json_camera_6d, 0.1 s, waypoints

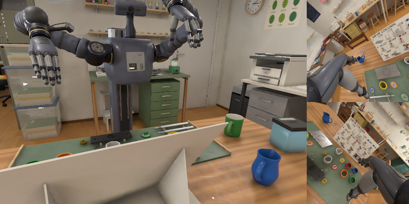R -338 -82 589, -2 95 31, 58 26 -77, 96, tips 15 -12 123, 21 106 124, 4 106 125, -13 107 122, -28 104 102. L 99 -212 630, -2 95 31, -58 -27 77, 96, tips 15 12 123, 21 -106 124, 4 -106 125, -13 -107 122, -28 -104 102. Base. Camera 411, 2 -95 -31
{"right": {"position": [-0.338, -0.082, 0.589], "rotation": [0.816, -0.163, 0.555, 0.578, 0.264, -0.773], "gripper": 0.096, "thumb": [0.015, -0.012, 0.123], "index": [0.021, 0.106, 0.124], "middle": [0.004, 0.106, 0.125], "ring": [-0.013, 0.107, 0.122], "little": [-0.028, 0.104, 0.102]}, "left": {"position": [0.099, -0.212, 0.630], "rotation": [-0.816, 0.162, -0.554, -0.577, -0.267, 0.772], "gripper": 0.096, "thumb": [0.015, 0.012, 0.123], "index": [0.021, -0.106, 0.124], "middle": [0.004, -0.106, 0.125], "ring": [-0.013, -0.107, 0.122], "little": [-0.028, -0.104, 0.102]}, "base": [0.000, 0.000, 0.000]}

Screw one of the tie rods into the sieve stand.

{"right": {"position": [-0.339, -0.082, 0.590], "rotation": [0.816, -0.163, 0.555, 0.578, 0.264, -0.772], "gripper": 0.096, "thumb": [0.015, -0.012, 0.123], "index": [0.021, 0.106, 0.124], "middle": [0.004, 0.106, 0.125], "ring": [-0.013, 0.107, 0.122], "little": [-0.028, 0.104, 0.102]}, "left": {"position": [0.098, -0.212, 0.629], "rotation": [-0.819, 0.165, -0.550, -0.574, -0.257, 0.777], "gripper": 0.096, "thumb": [0.015, 0.012, 0.123], "index": [0.021, -0.106, 0.124], "middle": [0.004, -0.106, 0.125], "ring": [-0.013, -0.107, 0.122], "little": [-0.028, -0.104, 0.102]}, "base": [0.050, 0.000, -0.018]}
